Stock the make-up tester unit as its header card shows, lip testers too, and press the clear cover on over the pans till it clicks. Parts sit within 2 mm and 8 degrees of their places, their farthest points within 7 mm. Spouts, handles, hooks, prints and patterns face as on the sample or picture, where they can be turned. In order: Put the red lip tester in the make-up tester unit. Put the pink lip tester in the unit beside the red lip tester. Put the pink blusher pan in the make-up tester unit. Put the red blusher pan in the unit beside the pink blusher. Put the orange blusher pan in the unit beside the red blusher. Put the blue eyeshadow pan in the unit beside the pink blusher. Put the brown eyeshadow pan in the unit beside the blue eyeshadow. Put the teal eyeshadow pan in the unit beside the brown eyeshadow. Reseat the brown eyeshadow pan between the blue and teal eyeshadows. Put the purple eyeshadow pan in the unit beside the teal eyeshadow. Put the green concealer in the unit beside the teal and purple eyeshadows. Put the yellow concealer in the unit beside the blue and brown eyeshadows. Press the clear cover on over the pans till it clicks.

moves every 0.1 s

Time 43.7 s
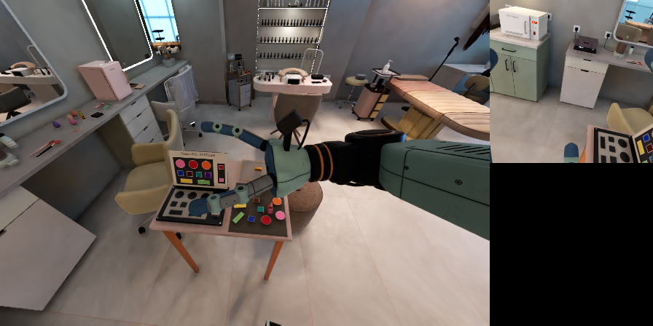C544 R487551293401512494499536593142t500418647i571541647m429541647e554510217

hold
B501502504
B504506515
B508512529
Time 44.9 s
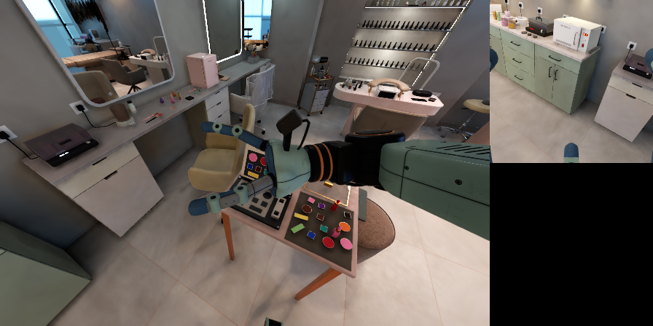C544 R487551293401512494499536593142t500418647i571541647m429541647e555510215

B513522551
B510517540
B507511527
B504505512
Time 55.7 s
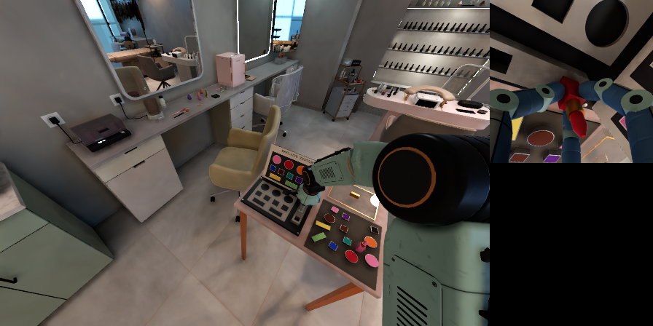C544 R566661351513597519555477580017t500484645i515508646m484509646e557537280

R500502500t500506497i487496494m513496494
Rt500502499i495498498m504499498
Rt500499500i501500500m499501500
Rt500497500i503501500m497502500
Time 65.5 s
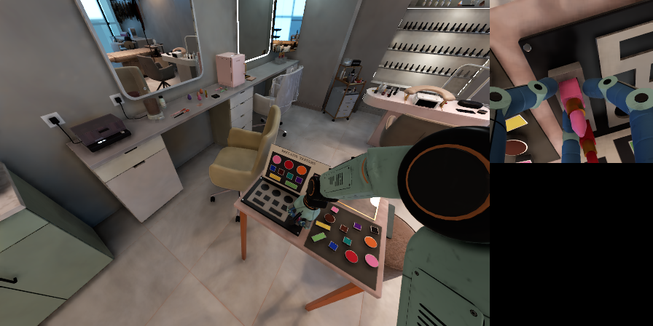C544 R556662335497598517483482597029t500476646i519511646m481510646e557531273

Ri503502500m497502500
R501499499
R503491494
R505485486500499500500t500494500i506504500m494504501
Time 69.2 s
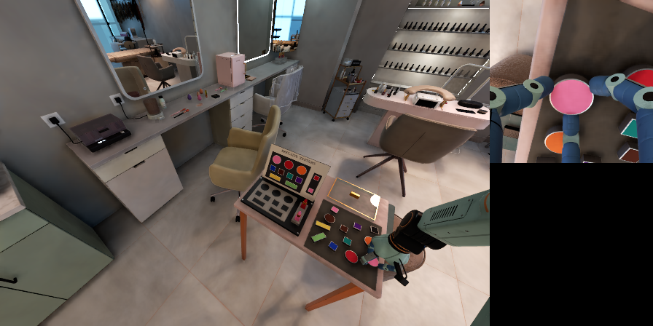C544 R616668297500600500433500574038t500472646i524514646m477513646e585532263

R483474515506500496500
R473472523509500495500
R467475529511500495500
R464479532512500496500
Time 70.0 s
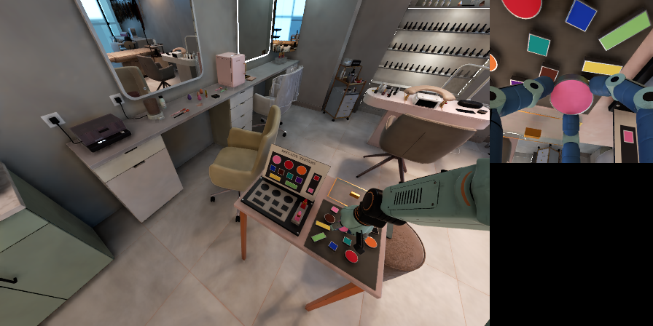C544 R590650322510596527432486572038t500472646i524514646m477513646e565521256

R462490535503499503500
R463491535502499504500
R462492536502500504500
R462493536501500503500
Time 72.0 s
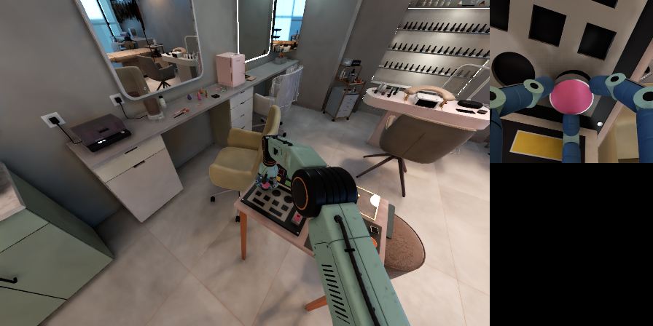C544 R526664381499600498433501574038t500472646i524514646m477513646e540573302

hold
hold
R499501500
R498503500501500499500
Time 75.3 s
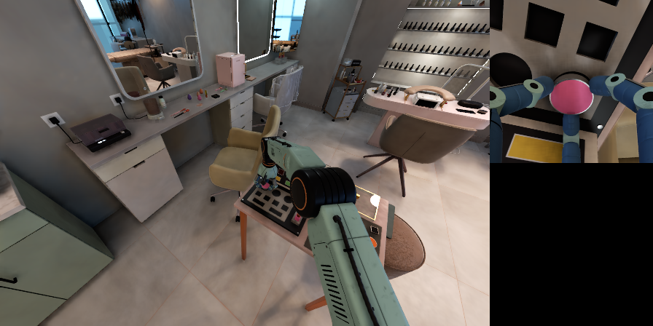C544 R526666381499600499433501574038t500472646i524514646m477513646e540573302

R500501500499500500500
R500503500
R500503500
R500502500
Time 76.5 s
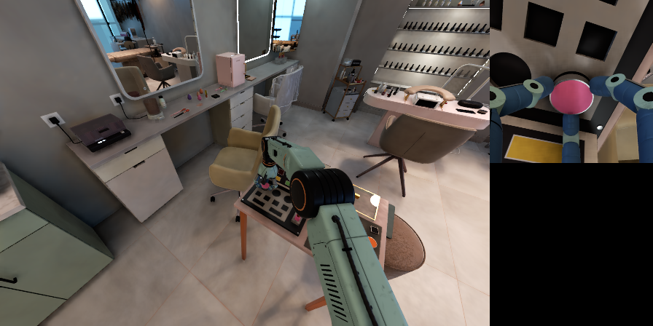C544 R526666382499600497433501574038t500473646i524514646m477513646e540574303

hold
hold
R500500499501500499500
R499502498503500499500
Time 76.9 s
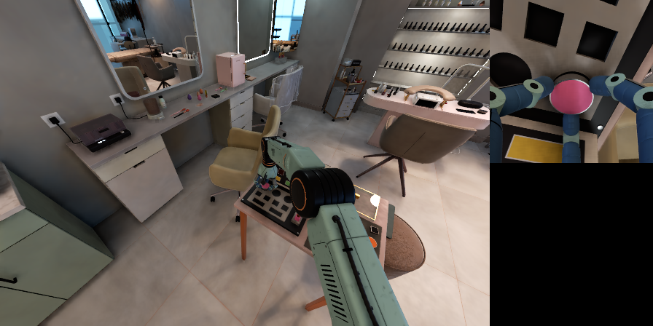C544 R526666381499600499433501574038t500472646i524514646m477513646e540574302

hold
hold
R500501500
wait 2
R500498500
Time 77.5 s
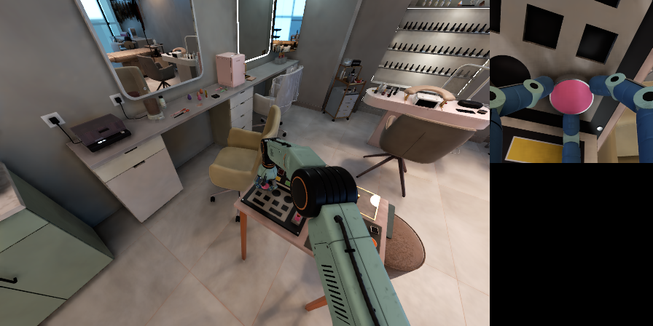C544 R526667381499600500433500574038t500472646i524514646m477513646e539572302

R500497500
R500497501
hold
hold
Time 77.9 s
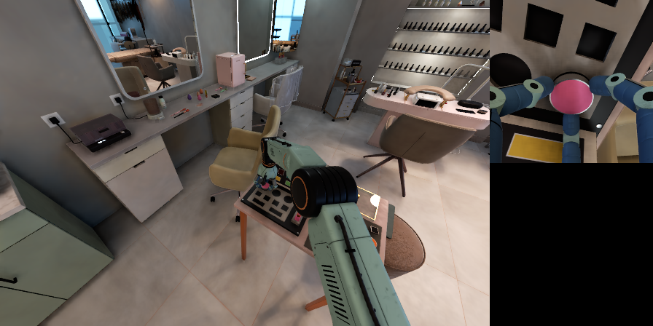C544 R526666381499600500433500574038t500472646i524514646m477513646e540572302

hold
R500501500
R500503500
R500504500
hold
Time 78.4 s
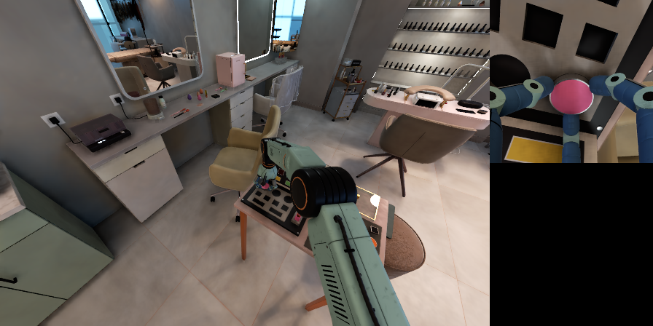C544 R526667381499600500433500574038t500472646i524514646m478513646e539572302

hold
Rt500507498i490495496m509495496
Rt500502499i497498499m503498499
Rt500499500i501500500m499500500
Rt500497500i503501500m497502500
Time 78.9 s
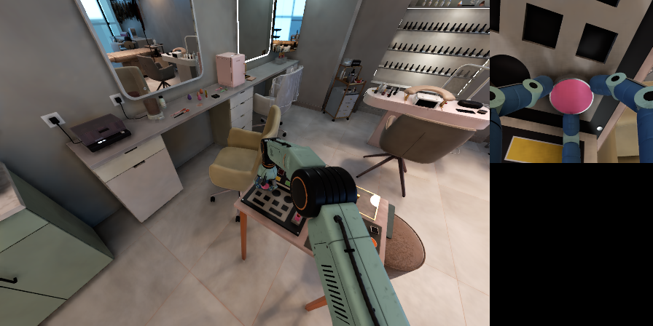C544 R526667381499600500433500574039t500471646i525514646m477513646e539572302

hold
Rt500498500i501501500
Ri501501500
R500500500
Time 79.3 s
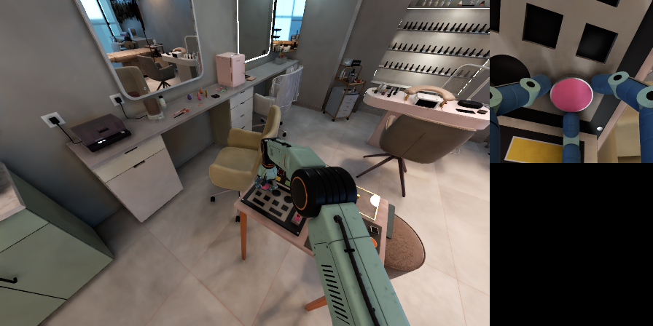C544 R526667381499600500433500574044t500469646i527515646m475514646e539572302

R501498499t500499500m499501501
R504489496501499500500
R509479490503499500500t500498500i502501500m496502500
R519474479508497500500m496502500
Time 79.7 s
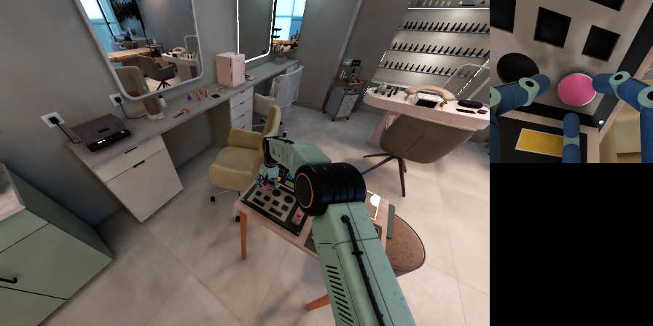C544 R528662379499600502432498574046t500468646i528516646m474515647e541565299

R527473470512494500500t500498501
R532473463514493500500i501501500
R534477461513493499500
R534481460511493497500
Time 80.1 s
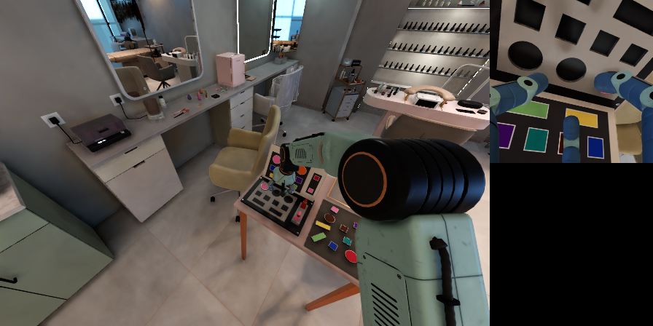C544 R541651365498597523426484565051t500466647i529517646m471517647e549539282

R535484460509493496500
R536487459505493495500
R536490459501493495500
R536495460499493495500
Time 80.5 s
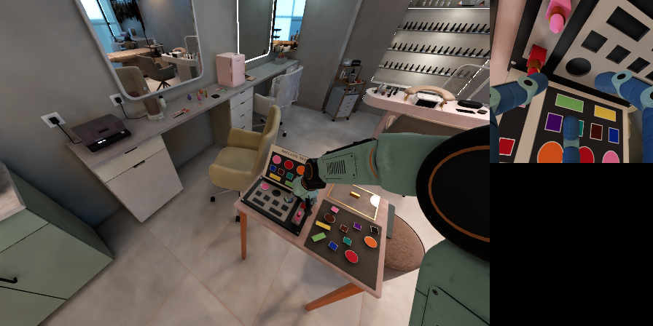C544 R557644348501595532418483554051t500466647i529517646m471517647e555525265

R537499460498494495500
R537504460498494495500
R536507460497494495500
R536511461494493495500
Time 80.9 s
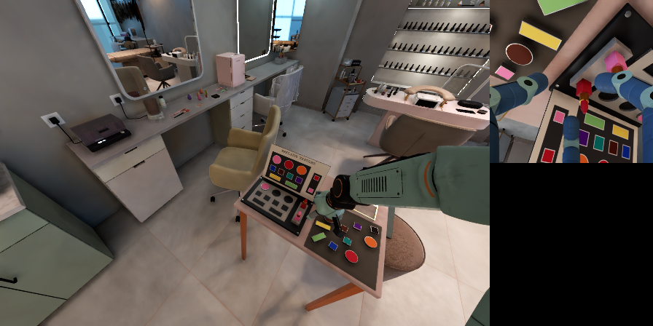C544 R573646330505595530412490546051t500466647i529517646m471517647e560520255

R536515463490493497500
R536518463487493499500
R535519464485493500500
R535521464484493502500
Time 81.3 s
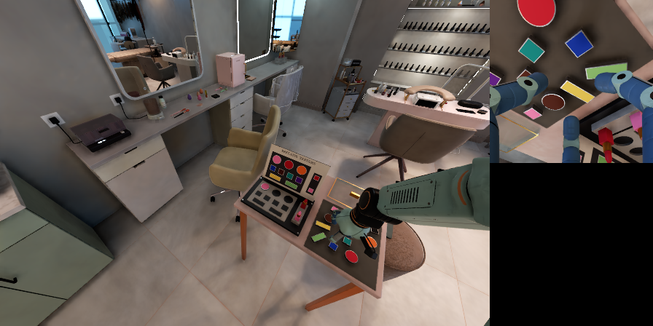C544 R588653313504599514407499537051t500466647i529517646m471517647e566521256

R532522467486494504500
R525521475491496503500
R516518483495498501500
R507511492
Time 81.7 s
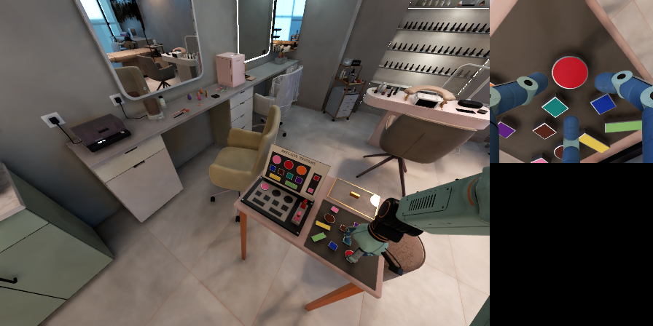C544 R599662301499600500405499531051t500466647i529517646m471517647e575526261

hold
R500500500
hold
R500501500
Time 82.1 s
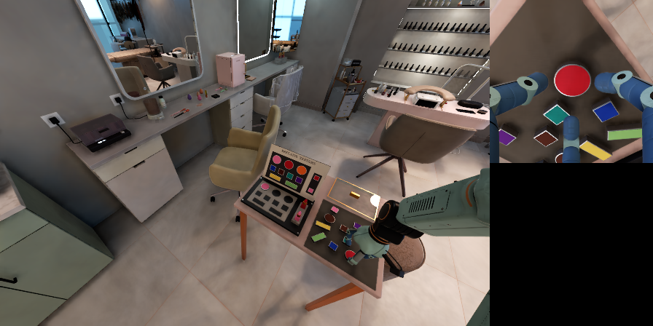C544 R600663301500600500405500531051t500466647i529517646m471517647e575527261

R500506499
R499512498
R499514499
R499513500t500506500i497498501m504498500
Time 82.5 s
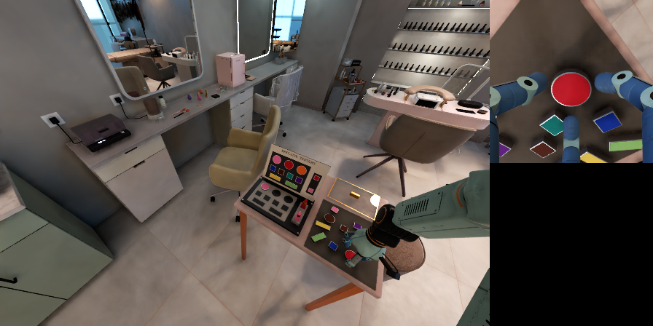C544 R599668300499600500405500531051t500466647i529517646m471517647e577529264

R500510500
R500506500t500506500i496498500m504498500
Ri495497500m504498500
R500501500t500504499i495497499m504498499
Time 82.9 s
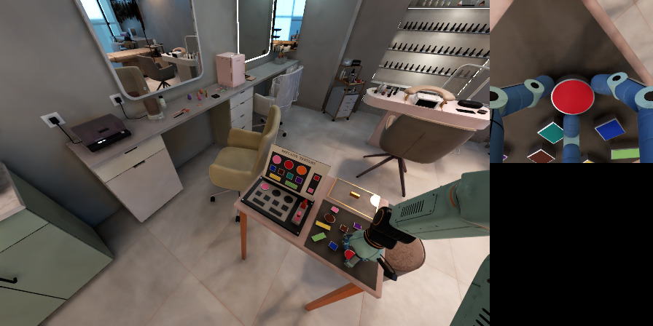C544 R599670300500600500405500531041t500472647i526515647m475515647e578531266

Rt500508497i491495497m509495497
Rt500512495i486492494m513492494
Rt500511496
Rt500508497i489493495m511494496
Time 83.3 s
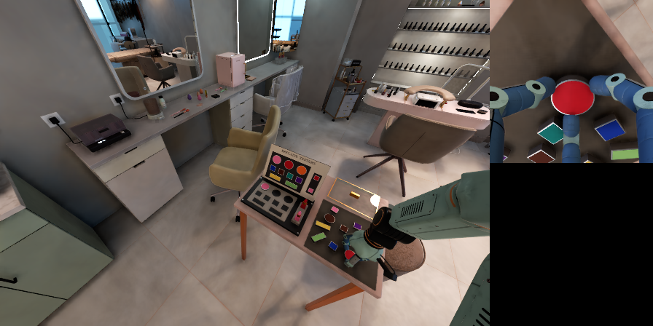C544 R599670300500600500405500531038t500474646i524514646m476514646e578531266

R500498501t500510496i487492494m512493495
R497490504501500499500
R492482509503500498500
R484477518508500497500m513493495
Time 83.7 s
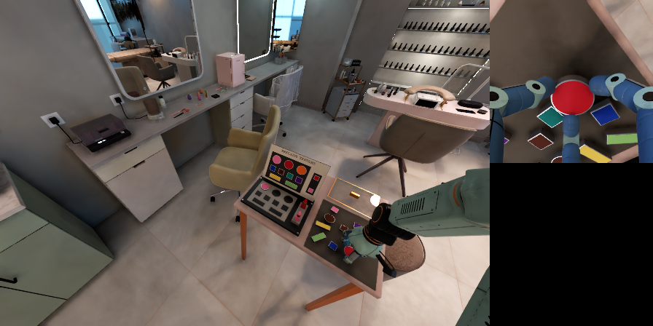C544 R597665303502600503405501531037t500474646i524514646m476514646e575528264

R476475527512500496500
R471475531514500496500
R471478533514500497500
R470480535512499498500
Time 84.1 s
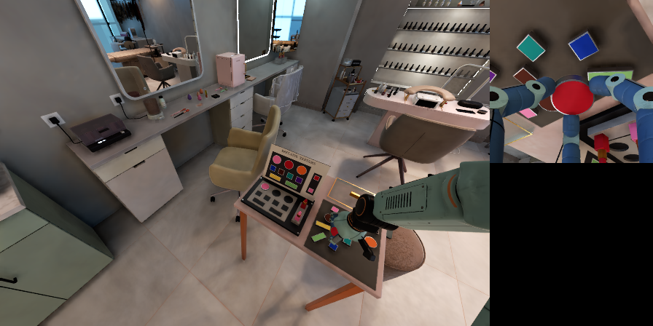C544 R585654318508597523405500531037t500474646i524514646m476514646e566522257

R470481536510499500500
R469482537506500502500
R469484537502500503500
R468486538501499503500
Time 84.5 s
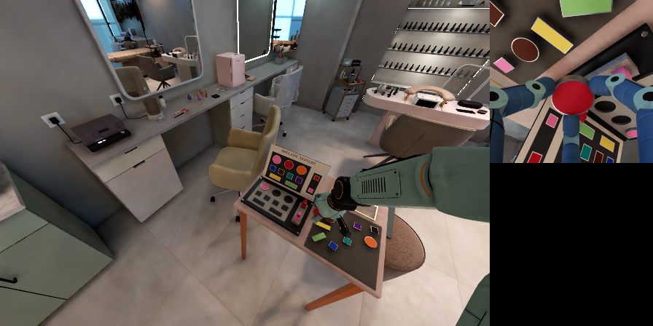C544 R572647334505595530405496530037t500474646i524514646m476514646e560522258

R468489538501499503500
R468492538500500503500
R468495539499500503500
R469501539496499503500
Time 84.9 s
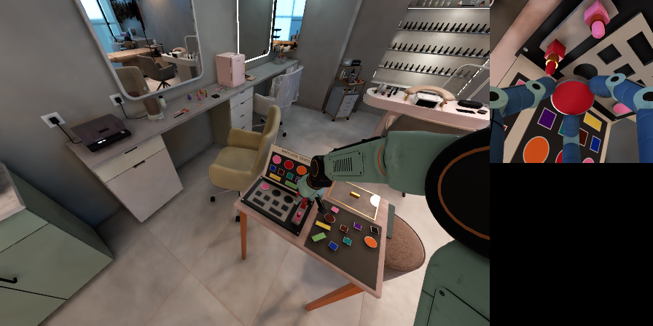C544 R558644351502596528405493530037t500474646i524514646m476514646e556526266

R469508539491499503500
R470517538488500502500
R473525534487500501500
R476530530486500501500
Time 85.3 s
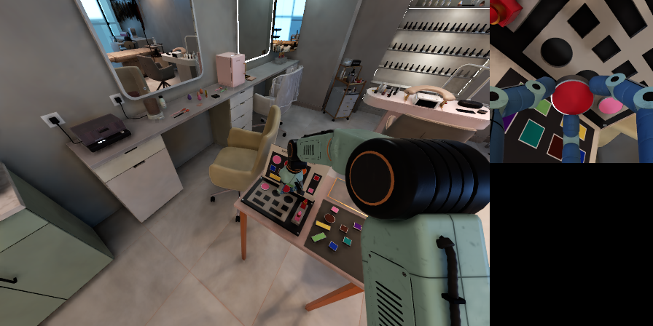C544 R545652366499600509405497531037t500474646i524514646m476514646e551541284

R480533526487500501500
R488529517493500501500
R494522509
R498511503
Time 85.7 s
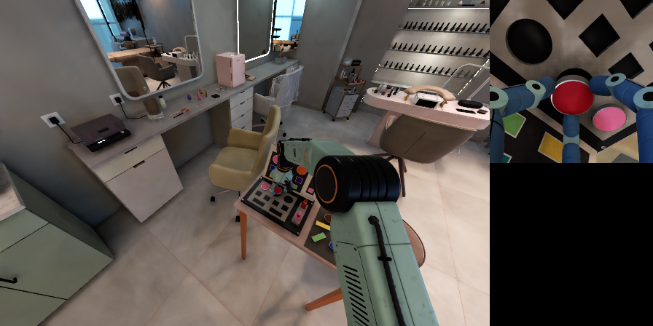C544 R540664372499600499405499531037t500474646i524514646m476514646e548559296

R499503501
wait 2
R500500500
R499502499500500499500
R499503498
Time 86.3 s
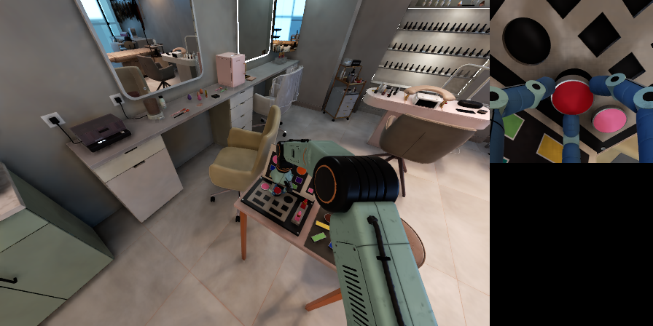C544 R539664372499600500405499531037t500474646i524514646m476514646e547560297

R499504499499500499500
R500504500
R500505500
R500504500
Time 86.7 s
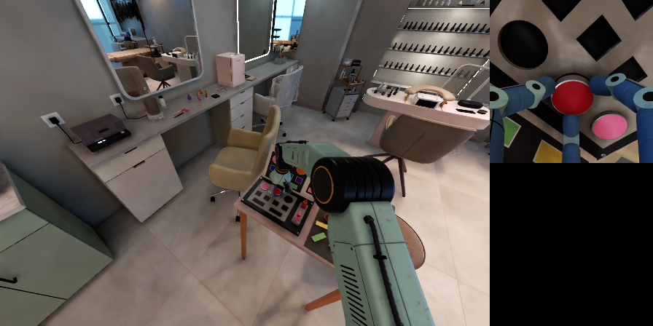C544 R539666372500600499405500531037t500474646i524514646m476514646e547561297

hold
hold
Rt500507497i490494496m510496496
Rt500502499i497498499m503498499
Rt500499500i501501500m499500500
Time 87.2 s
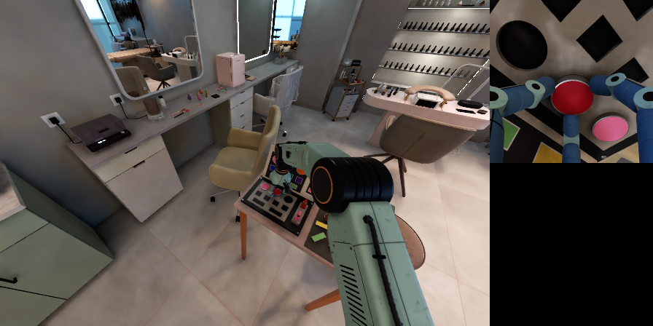C544 R539667372500600499405500531039t500473646i525514646m476514646e547561298

R500501500t500497500i503502500m497501500
Rt500497500m497502500
hold
hold
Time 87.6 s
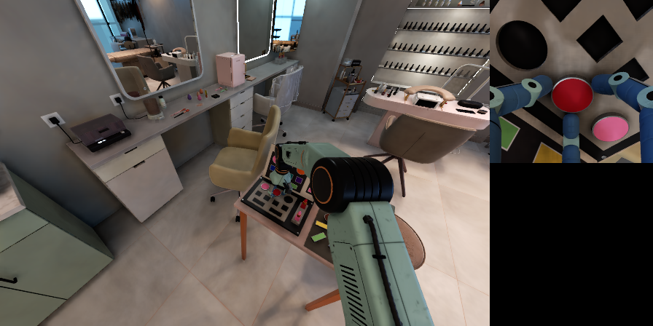C544 R539667372500600499405500531044t500470646i527516646m474515645e547561298

Rt500499500i502501500
R500500500m498501500
hold
R501497500m498501501
R503488498501500500500i499500500
R508478494503500500500t500497500i501501500
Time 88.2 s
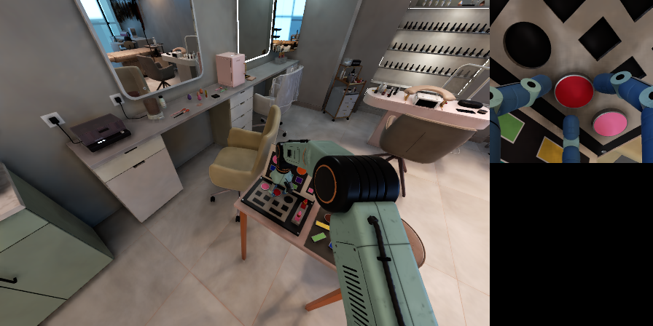C544 R540663371500600500405500531047t500470646i528516646m471516646e547559296

R517470487508500500500m499501500
R526465481513500500500t500497501
R533467476514500499500t500498501i501500501
R536472473514500498500
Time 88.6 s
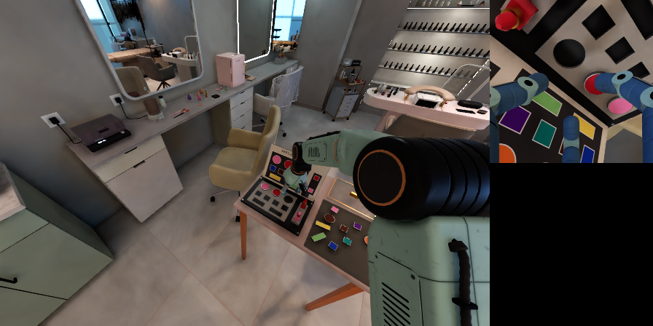C544 R552649363501598519405495530051t500466647i529517646m471517646e553540283

R540479472512500497500
R542486471509500496500
R544494470505500496500
R544499470501501497500
